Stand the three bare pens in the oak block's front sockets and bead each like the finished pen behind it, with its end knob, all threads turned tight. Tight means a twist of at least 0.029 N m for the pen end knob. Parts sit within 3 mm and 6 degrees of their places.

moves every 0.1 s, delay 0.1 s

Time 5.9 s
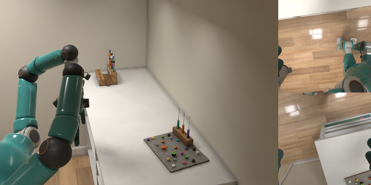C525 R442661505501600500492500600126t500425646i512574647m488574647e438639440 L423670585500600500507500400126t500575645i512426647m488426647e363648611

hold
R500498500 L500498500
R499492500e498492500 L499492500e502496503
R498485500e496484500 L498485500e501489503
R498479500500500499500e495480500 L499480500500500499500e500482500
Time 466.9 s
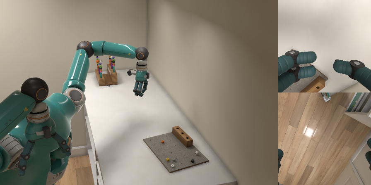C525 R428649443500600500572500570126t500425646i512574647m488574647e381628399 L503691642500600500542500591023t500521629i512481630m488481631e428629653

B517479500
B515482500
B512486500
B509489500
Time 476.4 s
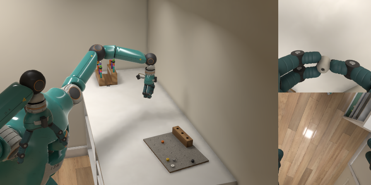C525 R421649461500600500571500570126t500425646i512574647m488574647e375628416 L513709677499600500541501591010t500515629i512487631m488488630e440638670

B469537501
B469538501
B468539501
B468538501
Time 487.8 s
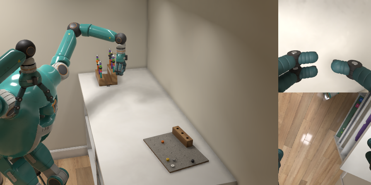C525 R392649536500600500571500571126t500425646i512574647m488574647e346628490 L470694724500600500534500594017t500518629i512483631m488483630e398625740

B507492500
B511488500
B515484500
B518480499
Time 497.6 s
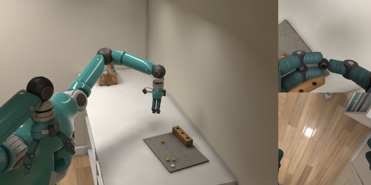C525 R431649446500600500571500570126t500425646i512574647m488574647e385628401 L522710632499600499525501597005t500513629i512489630m488491630e454638653

L490497519
L495499510
L499499503
hold
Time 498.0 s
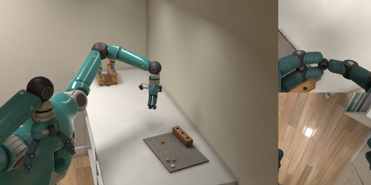C525 R431649446500600500571500570126t500425646i512574647m488574647e385628401 L518709639499600499525501597005t500513629i512489630m488491630e448630651

hold
hold
B498502500
B495506500
B492510500
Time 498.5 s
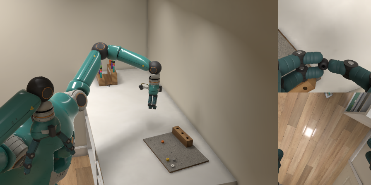C525 R431649446500600500571500570126t500425646i512574647m488574647e385628401 L518709639499600499525501597005t500513629i512489630m488491630e447630651

B489514500
B486518500
B483521500
B480524500
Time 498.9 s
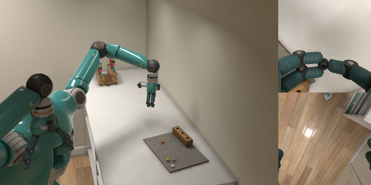C525 R428649453500600500571500570126t500425646i512574647m488574647e382628408 L515709646499600499525501597005t500513629i512489630m488491630e445630658

B478527500
B476530500
B474533500
B472534500
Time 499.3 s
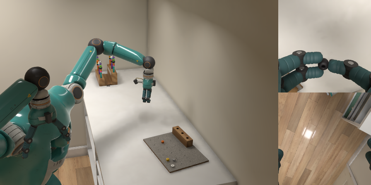C525 R422649467500600500571500570126t500425646i512574647m488574647e376628422 L510709660499600499525501597005t500513629i512489630m488491630e439630672

B471535500
Li500504498 B470537500
B469538500
B469538500
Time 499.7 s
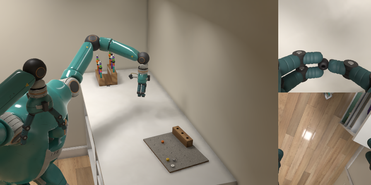C525 R415649486500600500571500570126t500425646i512574647m488574647e369628441 L502709679499600499525501597005t500513629i512489630m488491630e432630691

Lt500498500i500502499 B470538500
B470537500
B471536500
Lt500498499 B472535500
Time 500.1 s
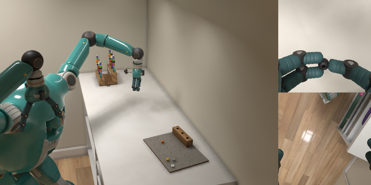C525 R407649506500600500571500570126t500425646i512574647m488574647e361628461 L495709699499600499525501597005t500513630i512490630m488492630e424630711

B473533500
B475531500
B477528499
B480525499
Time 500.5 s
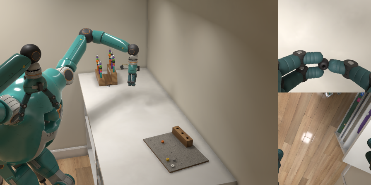C525 R400649524500600500571500570126t500425646i512574647m488574647e354628479 L488709717499600499525501597005t500513630i512490630m488492630e417630729

B482522500
B485519501
B488515500
B491511500
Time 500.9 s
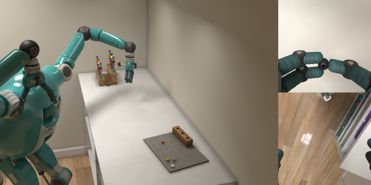C525 R395649536500600500571500570126t500425646i512574647m488574647e349628490 L483709729499600499525501597005t500513630i512490630m488492630e412630741

B494507500
hold
hold
Lm500501500
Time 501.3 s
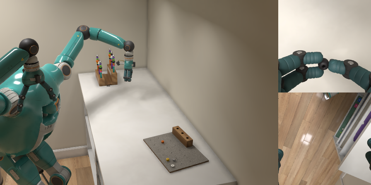C525 R394649540500600500571500570126t500425646i512574647m488574647e348628495 L481709733499600499525501597005t500513630i512490630m488492630e411630745

hold
hold
L494495509
L489490518500501500500
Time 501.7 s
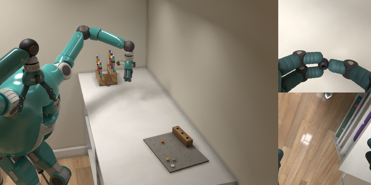C525 R394649539500600500571500570126t500425646i512574647m488574647e348628494 L481709733499600499525501597005t500513630i512490630m488491631e411630744

L483484527500502500500
L478481535500503500500
L475478540500503500500
L474477542500503501500
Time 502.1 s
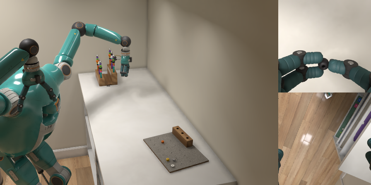C525 R394649539500600500571500570126t500425646i512574647m488574647e348628494 L474703744499600499527501596005t500513630i512490630m488491631e403623742

L474477542500502501500
L474477542500502501500
L473477542500503500500
L473477542500503500500
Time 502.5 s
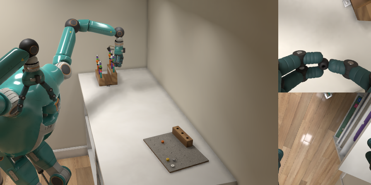C525 R394649540500600500571500570126t500425646i512574647m488574647e348628494 L463693762498600499530502595005t500513630i512490630m488491631e394619741

L473478542500503501500e489503504
L473480542e492505505
L470487542501502501500e493505505
L467497540501503501500
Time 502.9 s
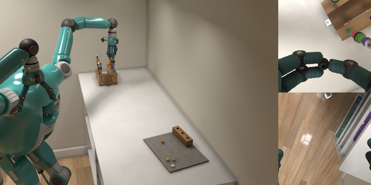C525 R394649540500600500571500570126t500425646i512574647m488574647e348628494 L451683781498600498534502594005t500513630i512490630m488491631e389620742

L465509537500503500500t500497498
L465519533500503500500
L467524529501503501500
L471524524501502501500
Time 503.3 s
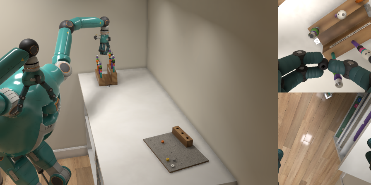C525 R394649540500600500571500570126t500425646i512574647m488574647e348628494 L436686797498600498539503592005t500512630i512489630m488491631e385623745

L478519517i500503499
L485513511500501500500t500498499i500502499
L492506505
L498502501
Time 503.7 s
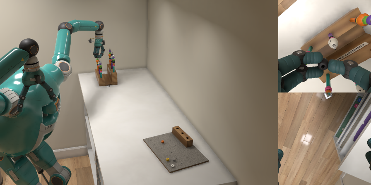C525 R394649540500600500571500570126t500425646i512574647m488574647e348628494 L425695805497600498541503591005t500512630i512489630m488491631e382626747

hold
hold
hold
L500500506501500498500
L500501511501500496500
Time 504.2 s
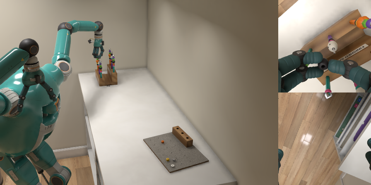C525 R394649540500600500571500570126t500425646i512574647m488574647e348628494 L425695805498600499541502591005t500512630i512489630m488491631e382626747

L500502511501500496500
L500503509501500496500
L500504505
L500506501
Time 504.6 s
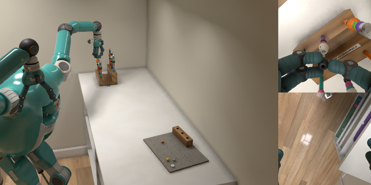C525 R394649540500600500571500570126t500425646i512574647m488574647e348628494 L425696810504600500541499591005t500512630i512489630m488491631e381629748

L501506500
L500506500
L500506500
L500506500
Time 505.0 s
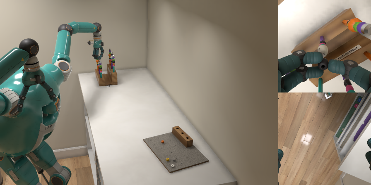C525 R394649540500600500571500570126t500425646i512574647m488574647e348628494 L425699810504600500541498591005t500512630i512489630m488491631e381629749

L500504500
hold
hold
hold
L500507500
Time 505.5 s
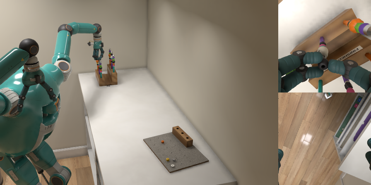C525 R394649540500600500571500570126t500425646i512574647m488574647e348628494 L425700810504600500541498591005t500512630i512489630m488491631e381630749

L500512500e498506503
L500509500
hold
L500500500
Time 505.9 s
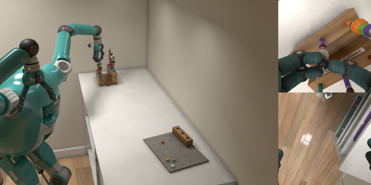C525 R394649540500600500571500570126t500425646i512574647m488574647e348628494 L425703810504600500541498591005t500512630i512489630m488491631e381631750

hold
Lt500499499
Li500501500m500501500
Lt500501500i500499500m500499500
Lt500502500i500498500m500497500
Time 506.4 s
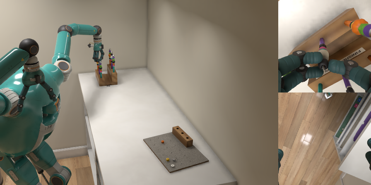C525 R394649540500600500571500570126t500425646i512574647m488574647e348628494 L425703810504600500541498591005t500513630i512489630m488491631e381631750

Lt500503500i500496500m500496500
Lt500504500i500495500m500495500
Lm500494500
hold
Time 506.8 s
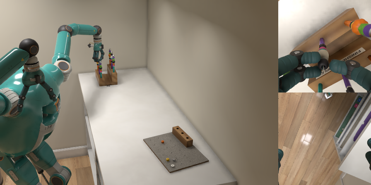C525 R394649540500600500571500570126t500425646i512574647m488574647e348628494 L425703810504600500541498591012t500516630i512486630m488488631e381631750

hold
hold
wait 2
L500498500
L500489500500500501500
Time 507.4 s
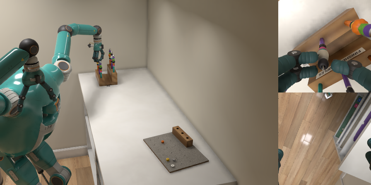C525 R394649540500600500571500570126t500425646i512574647m488574647e348628494 L425703810504600500541498591017t500518630i512483631m488483631e381631750

L501478498500500502500
L507470491500499502500
L515465484500498502500t500498500m500501500
L524468475500496502500t500496499i500502499m500502499
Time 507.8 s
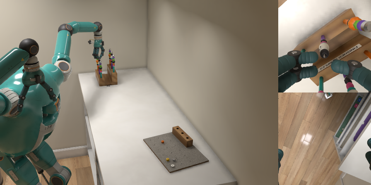C525 R394649540500600500571500570126t500425646i512574647m488574647e348628494 L426695809502600500541499591017t500518630i512483631m488483631e382628748

L531474468500495501500t500499500i500502500m500502500
L533477465499495500500t500498499m500501499e506488491
L533479464499495500500t500501500m500501500e506490492
L531484461500495500500e506489491
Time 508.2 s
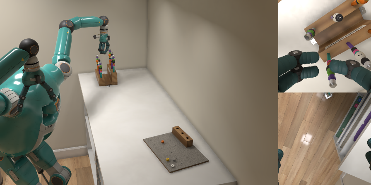C525 R394649539500600500571500570126t500425646i512574647m488574647e348628494 L439682796500600501534499594013t500515629i512485630m488485630e385621743

L529490457500495500500
L524497454499495499500
L520504452499494499500e497492493
L516511451499494500500e495498499
